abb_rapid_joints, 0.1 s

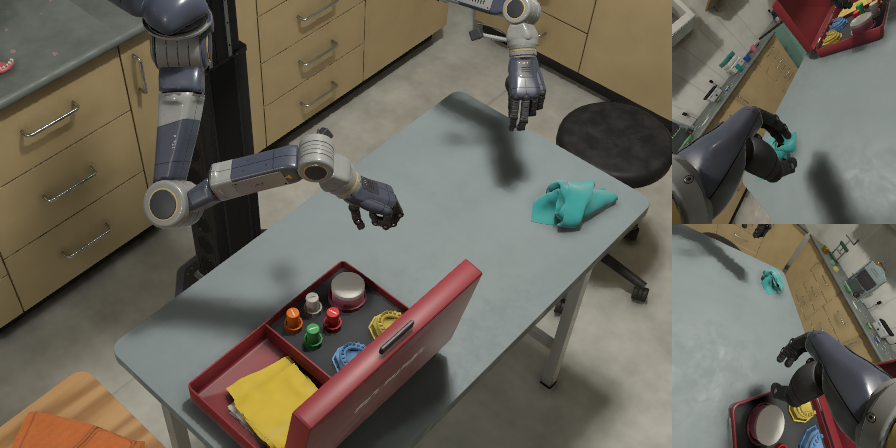R joints 47 46 -71 102 54 -76 -12, 478 -100 978, 0 0 -100, 64 77 0, 33, tips 14 23 124, 24 71 126, 6 71 125, -10 40 66, -21 39 60. L joints 77 59 -75 81 91 -68 -53, 506 349 973, 10 -10 -99, -70 70 -14, 30, tips 15 -24 124, 24 -69 126, 7 -69 126, -10 -40 66, -21 -39 60. Torso joints 654. Base. Camera 1254 -1076 2353, -45 50 -74, 74 67 0
T_ROB_R: MoveAbsJ [47.3,45.5,-70.6,102.2,54.2,-75.8,-11.6], vmax, fine, tool0;
T_ROB_R: g_MoveTo 33.3;
T_ROB_R: Set_thumb [14.4,22.6,124.2];
T_ROB_R: Set_index [23.9,70.7,125.8];
T_ROB_R: Set_middle [6.1,71.0,125.3];
T_ROB_R: Set_ring [-9.9,40.4,66.0];
T_ROB_R: Set_little [-21.4,39.1,59.7];
T_ROB_L: MoveAbsJ [77.1,58.6,-75.3,80.7,90.7,-67.6,-52.5], vmax, fine, tool0;
T_ROB_L: g_MoveTo 29.8;
T_ROB_L: Set_thumb [15.0,-24.4,124.1];
T_ROB_L: Set_index [23.9,-69.1,125.5];
T_ROB_L: Set_middle [6.6,-69.4,125.5];
T_ROB_L: Set_ring [-9.7,-40.2,66.4];
T_ROB_L: Set_little [-21.2,-39.2,60.0];
Set_torso [654.0];
Set_base [0.0,0.0,0.0];

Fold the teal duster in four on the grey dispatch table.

T_ROB_R: MoveAbsJ [46.7,45.7,-70.6,101.8,54.0,-75.7,-11.3], vmax, fine, tool0;
T_ROB_R: Set_thumb [14.7,23.0,124.3];
T_ROB_R: Set_index [23.9,69.9,125.8];
T_ROB_R: Set_middle [6.0,71.2,125.2];
T_ROB_R: Set_ring [-9.9,40.4,66.1];
T_ROB_R: Set_little [-21.0,39.3,59.1];
T_ROB_L: MoveAbsJ [76.8,58.6,-75.1,79.8,91.0,-67.7,-53.1], vmax, fine, tool0;
T_ROB_L: g_MoveTo 29.9;
T_ROB_L: Set_thumb [14.8,-24.9,124.3];
T_ROB_L: Set_index [23.1,-69.5,125.3];
T_ROB_L: Set_middle [6.6,-69.3,125.6];
T_ROB_L: Set_ring [-9.8,-40.9,66.2];
T_ROB_L: Set_little [-21.0,-39.2,60.3];
Set_base [4.7,9.4,0.0];
